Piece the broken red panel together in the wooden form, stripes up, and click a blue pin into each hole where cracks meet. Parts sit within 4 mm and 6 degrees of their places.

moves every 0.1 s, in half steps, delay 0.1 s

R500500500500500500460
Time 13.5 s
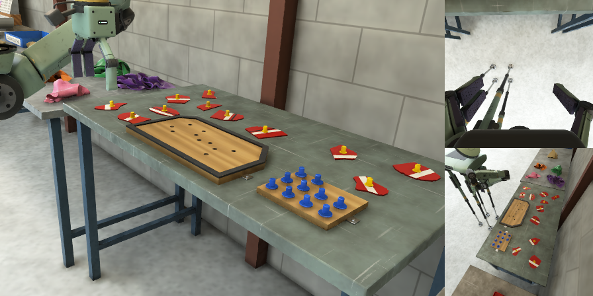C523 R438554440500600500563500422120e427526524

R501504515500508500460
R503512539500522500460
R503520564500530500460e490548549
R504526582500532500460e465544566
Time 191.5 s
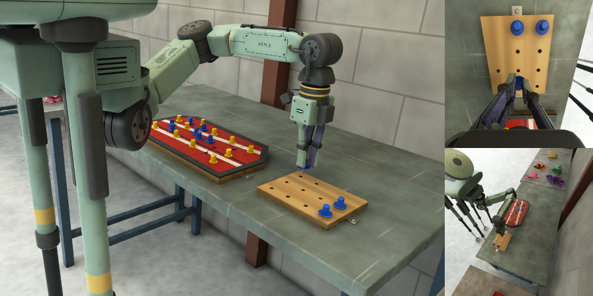C523 R549594452501600500422500437011e483541514

R429500579
R428502582e395524532
R428502582e393524524
R429500579e397524515
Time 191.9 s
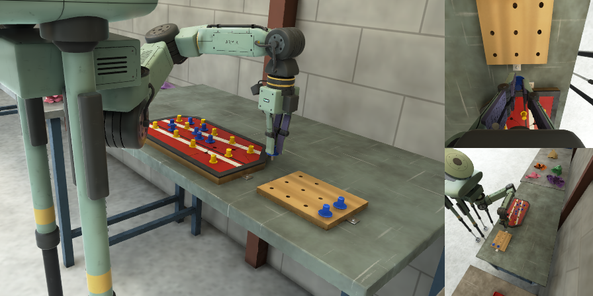C523 R534594469501600500422500437011e461545522

R429500579e396526509
R429500579e395522500
R430502581e387494484
R430502581e392494477
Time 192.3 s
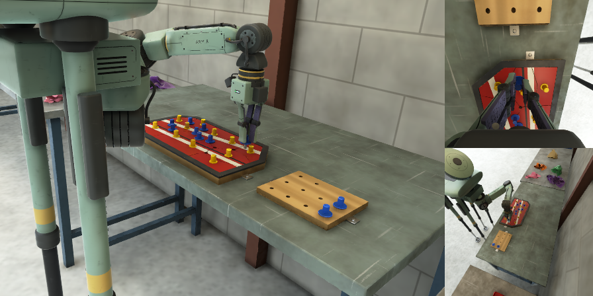C523 R518594486500600500422500437011e438551524

R434506575e406510478
R440518566e417500472
R459532547e437496477
R476540527e467508489
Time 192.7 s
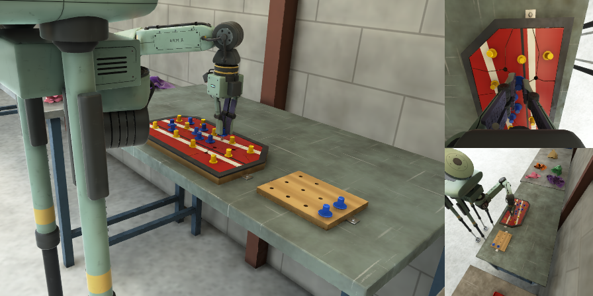C523 R504596502500600500422500437011e416551518

R492528511e487510498
R499510503e496504500
hold
hold
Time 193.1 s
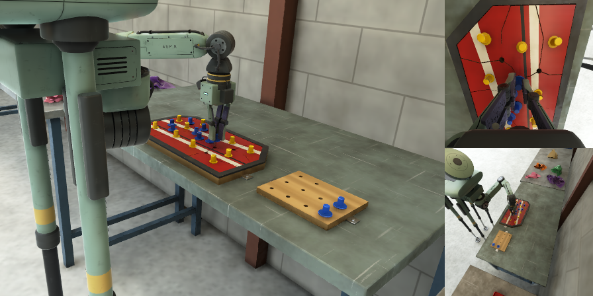C523 R501602506500600500422500437011e412552517

R500508500500498500500
R500516500
R500522500
R502522499
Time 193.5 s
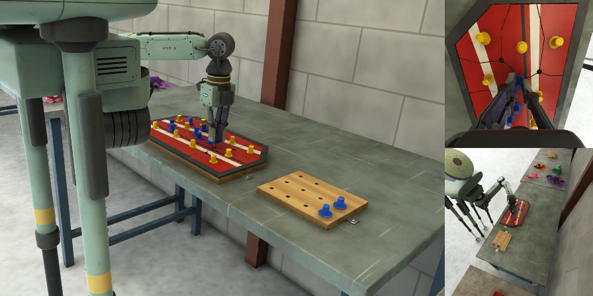C523 R501603506500600500423500437011e412553517

R500522500
R500524500
R500526500
R500530500
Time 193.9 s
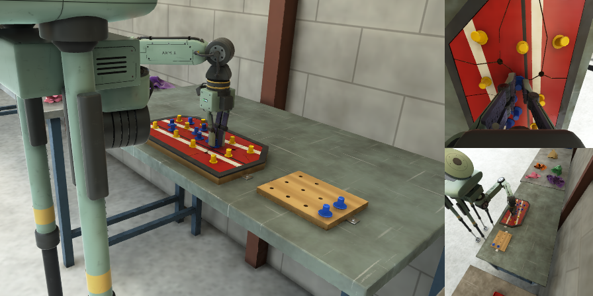C523 R501606506500600501423501437011e412555517

R500524500
R500522500
R500510500
R500498500e499494498
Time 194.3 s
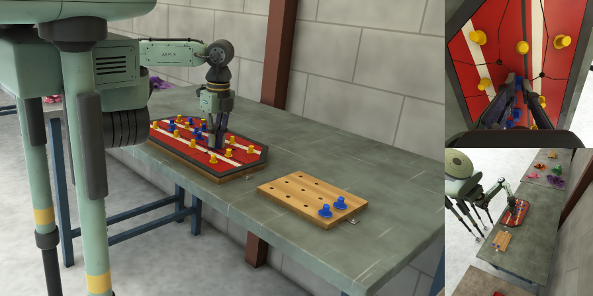C523 R501607506500600501422501437011e412555517

R500496500e499492498
hold
hold
R500500500
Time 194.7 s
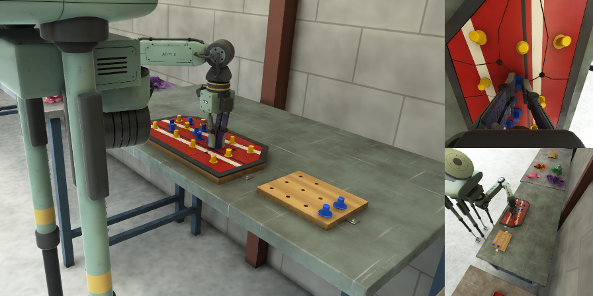C523 R501607506500600500423500437011e412555517

hold
hold
hold
R500500500500500500512
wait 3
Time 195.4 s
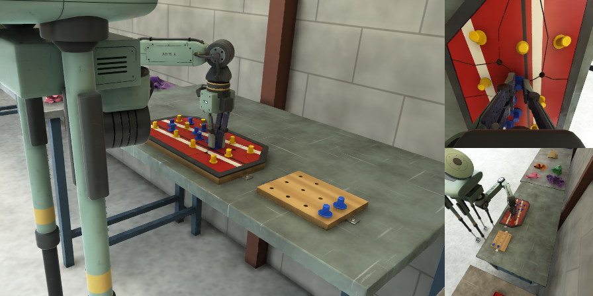C523 R501607506500600501423500437016e412555517

hold
hold
R501490497
R502464495
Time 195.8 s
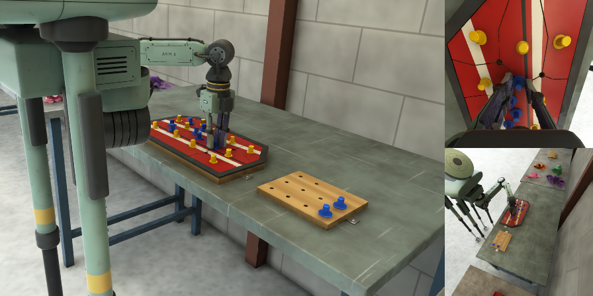C523 R501607506500600500423500437023e412555517

R513450482498500501509
R533460452e541466509
R550480425500500500500e567462514
R559492411e584466516
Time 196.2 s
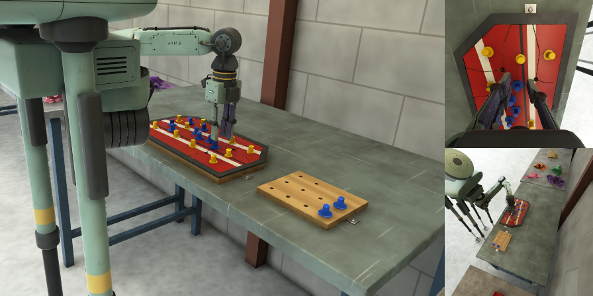C523 R506598499500600500423500437032e416549518

R563498407e596466514
R563500407e601464507
R562502405e610482506
R563500402e625506508
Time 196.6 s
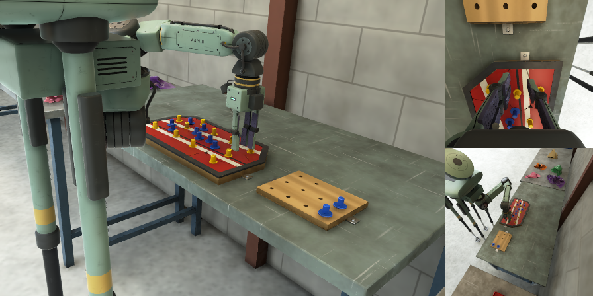C523 R519598479500600501423500437032e436541521

R564500404e623502497
R565500406e624498485
R564502404e627512479
R564500404
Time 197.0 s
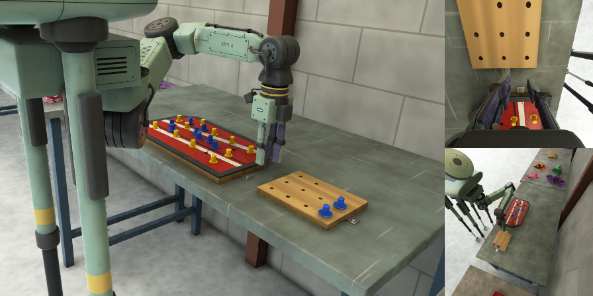C523 R533598458500600500423500437032e463541520

R561500408
R564500404
R561502408e607518446
R559502411
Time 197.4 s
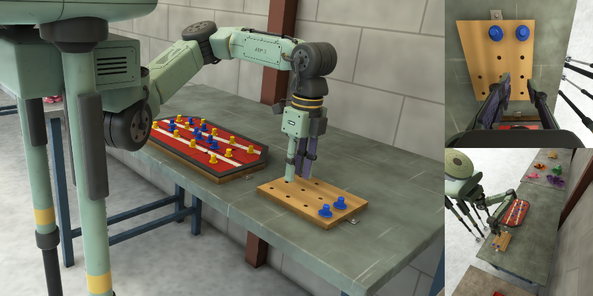C523 R547598438499600500423500437032e489541511

R553506421
R542514439
R531518456
R515512481
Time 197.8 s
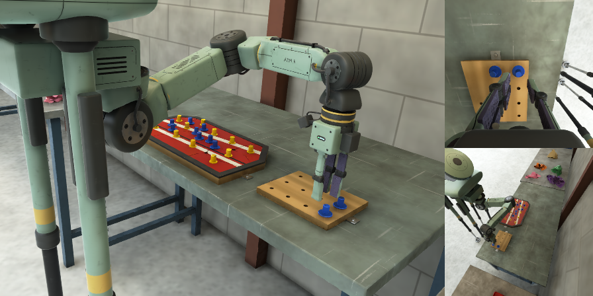C523 R557600422499600500423500437032e508544499

hold
hold
hold
R501520502500500500495
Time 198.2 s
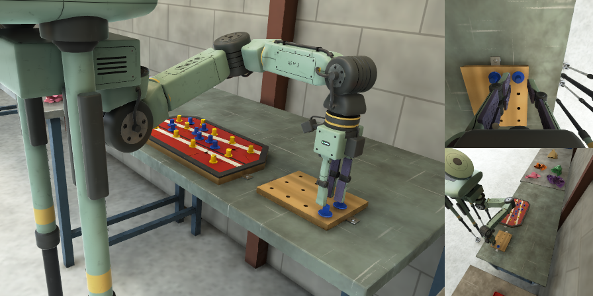C523 R558601421500600500423500437032e510545497

R501536502500500500491e502512504
R501534502e501510502
R500522500500500500473e499506503
hold
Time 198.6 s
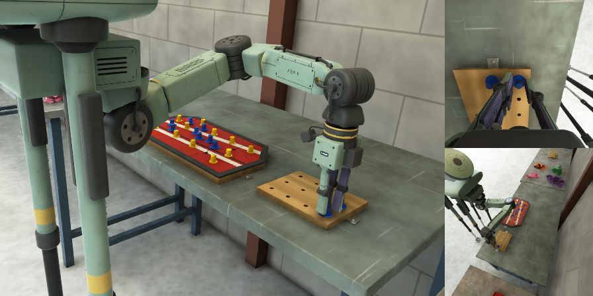C523 R558607421500600500423500437022e510546497

R500500500
hold
hold
hold
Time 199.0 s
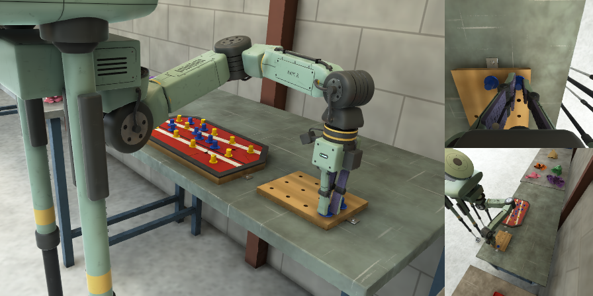C523 R558607421500600500423500437012e510547497

R500472500
R497446504
R481440524
R463446545e453478535
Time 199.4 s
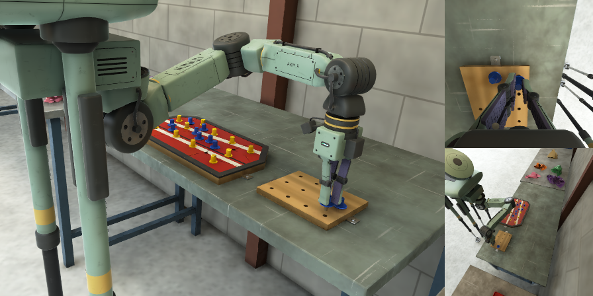C523 R558600422500600500423500437011e509545497

R447466563e433486552
R437486573e421498561
R433498577e415510562
R431500583e407516559
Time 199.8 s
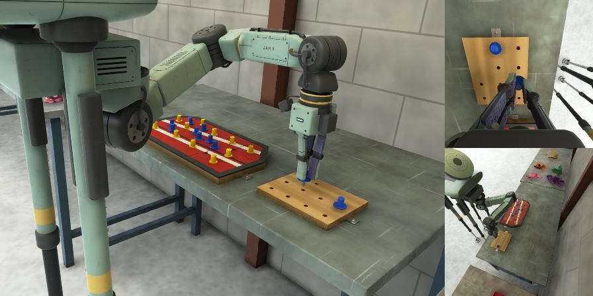C523 R546594435501600500423500437011e496542507

R433502582e405518551
R434502579e400520547
R434500579
R432500580
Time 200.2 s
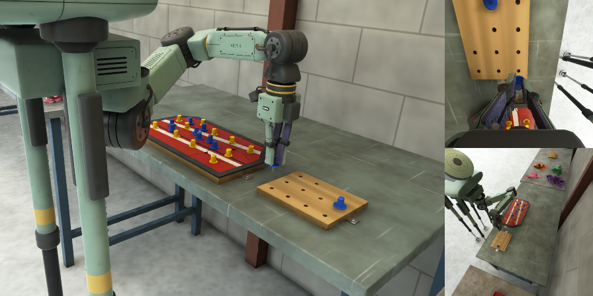C523 R531594453501600500423500437011e475546519

R432502580e383512523
R433502582e370496511
R434500579e374502502
R432500580e370498491
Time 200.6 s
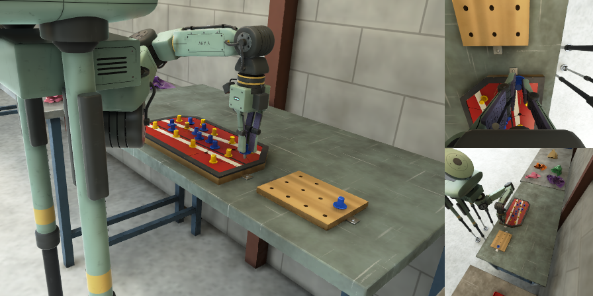C523 R517594470500600500423500437011e449549524

R433500582e373496480
R434500579e379492470
R438508575e394506469
R447518565e419524476
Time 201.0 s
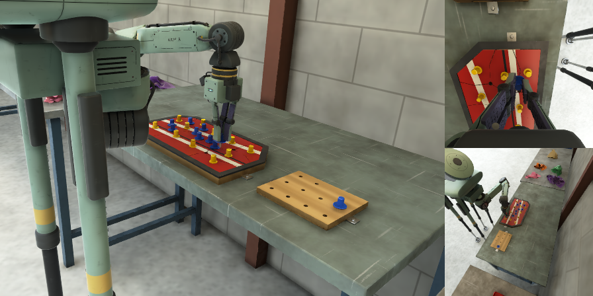C523 R502594487500600500423500437011e422549520

R462532548e445536487
R478540526e467530493
R491528509
hold
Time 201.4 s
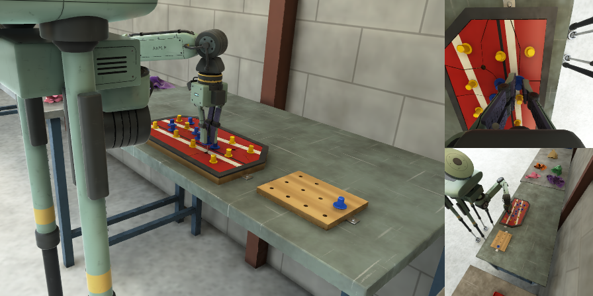C523 R495601496500600500423500437011e409556516

R502500499
R502500499
hold
hold
R500508500
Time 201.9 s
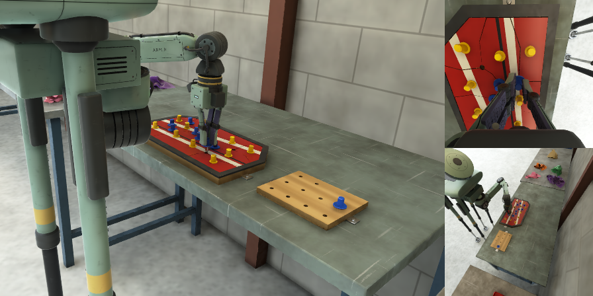C523 R495601496500600500423500437011e408556516

R498518501
R498522501
R500522500
R500522500
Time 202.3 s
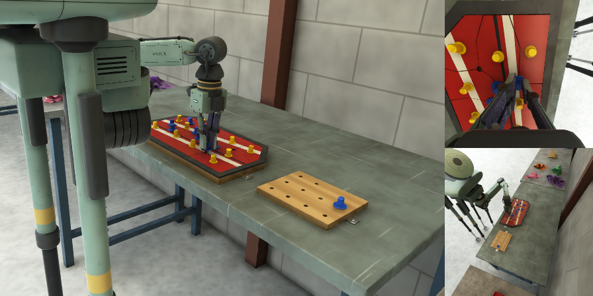C523 R495605495500600500423500437011e408558516

R500524500
R500526500
R500530500
R500524500
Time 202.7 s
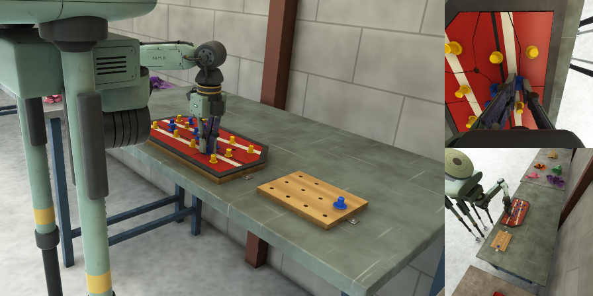C523 R495607495500600500423500437011e408560516

R500522500
R500510500
R500498500
R500496500
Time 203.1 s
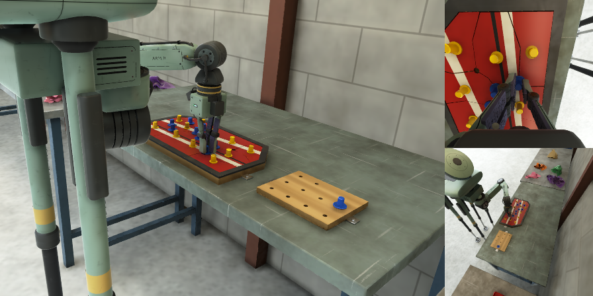C523 R495607495500600500423500437011e408560516

Re499490498
hold
hold
R500500500
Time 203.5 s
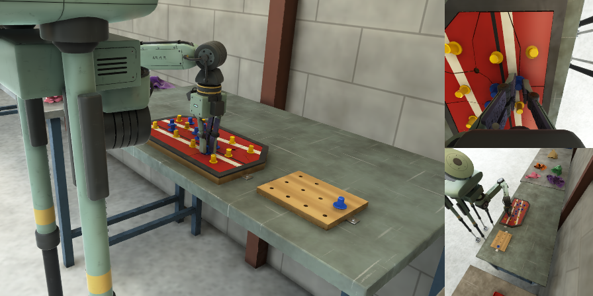C523 R495607495500600500423500437011e408559516

hold
hold
hold
R500500500500500500512
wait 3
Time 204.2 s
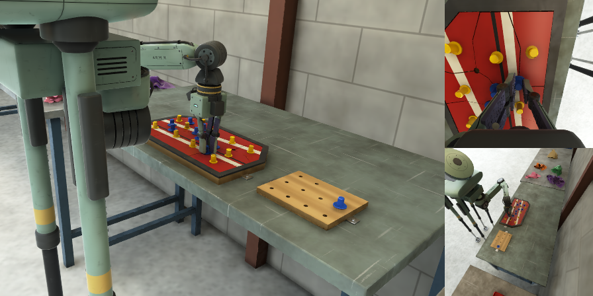C523 R495607495500600500423500437016e408559516

R500498500
R504478498
R508452493500502500509
R529452473
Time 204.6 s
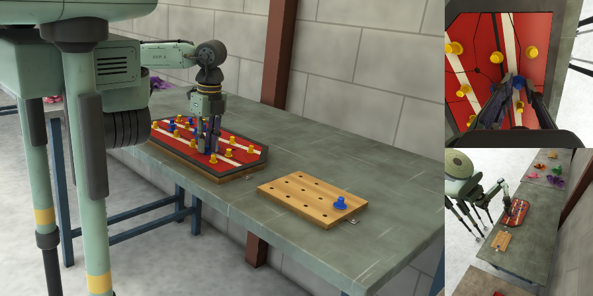C523 R495605495500600500423500437023e408558516

R553470451e572456520
R572488436e597452523
R580496429e613458520
R583500426e620462515
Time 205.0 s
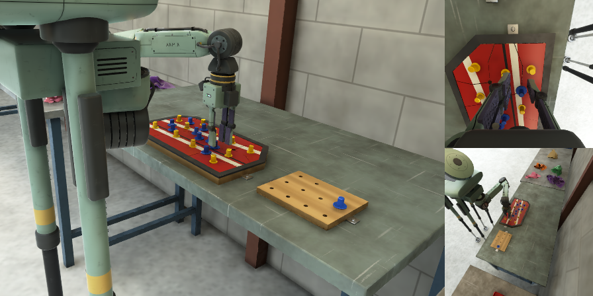C523 R505598486500600501422500437032e422549520

R583502426e621466505
R581500427e618470495
R583500426e623486492
R581500427e625512491
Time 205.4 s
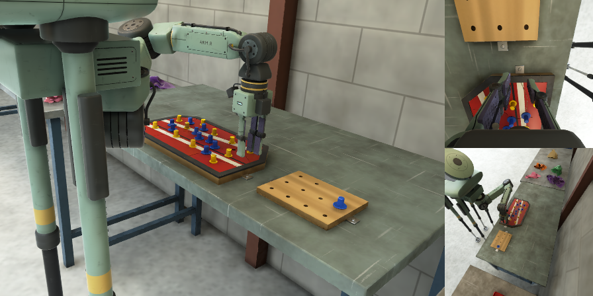C523 R523598470499600501422500437032e449541521

R581500427
R583502426
R584500425
R583500426e601490452
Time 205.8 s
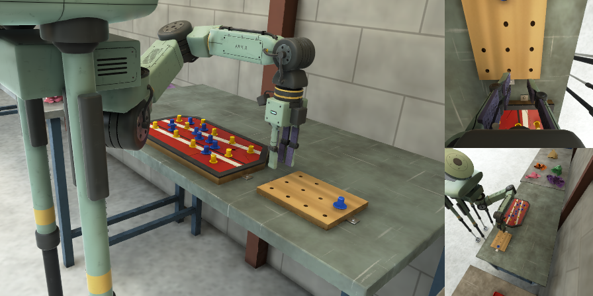C523 R541598455499600500422500437032e476542517

R582500428e601514452
R578502430e596528450
R576506434e584520445
R562512446e563510452
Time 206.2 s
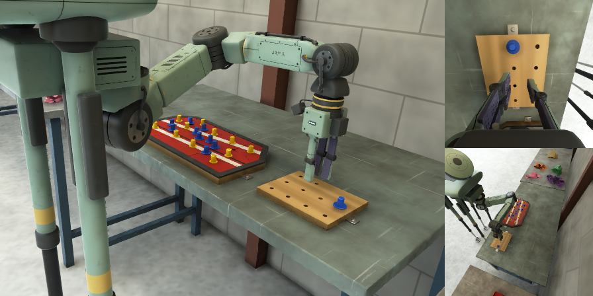C523 R558598439499600500422499437032e499544506

R548516458e545506462
R526516477e524508480
R510506493
hold
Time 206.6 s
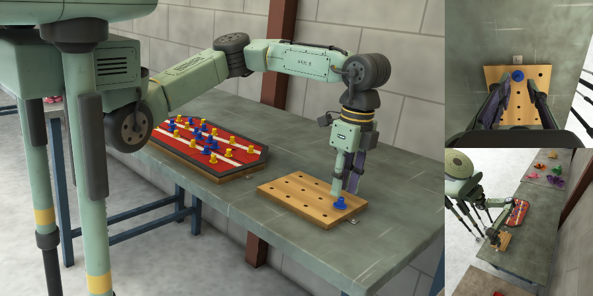C523 R569601430499600500422500437032e510545497

hold
R501520502499498498495
R501538502500498500491
R501536502
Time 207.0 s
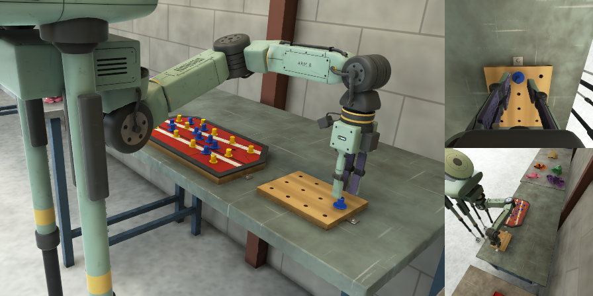C523 R569602430500600500422500437032e510546498

R500522500500500500473
hold
R500500500
hold
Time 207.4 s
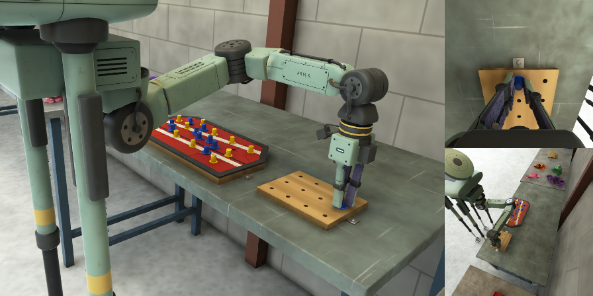C523 R569608430500600500423500437013e510549498

hold
hold
R500472500e496482497
R496446505e490470499
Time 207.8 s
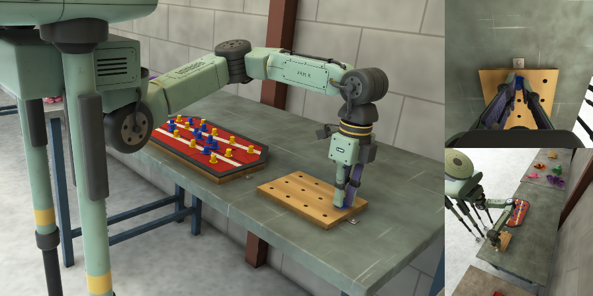C523 R569607430500600500423500437011e510549498

R482436526e472470515
R465446549e453480535
R450468571e432486551
R440488583
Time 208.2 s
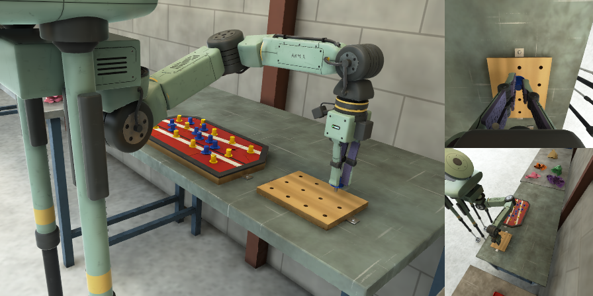C523 R565595435500600500423500437011e504543502

R436498587
R436500587e410512556
R435502590e404512550
R433500591e401516544
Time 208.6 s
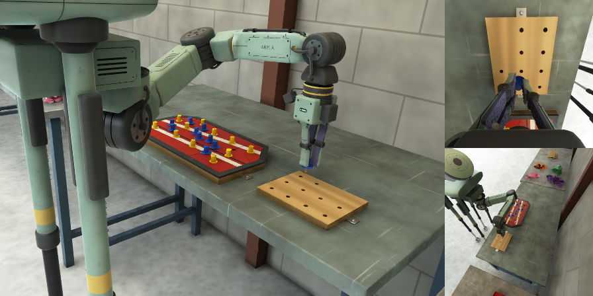C523 R552594453501600500423500437011e485545514

R437500589e402520537
R437500589e401522531
R435502590e399520523
R436502587e395502512
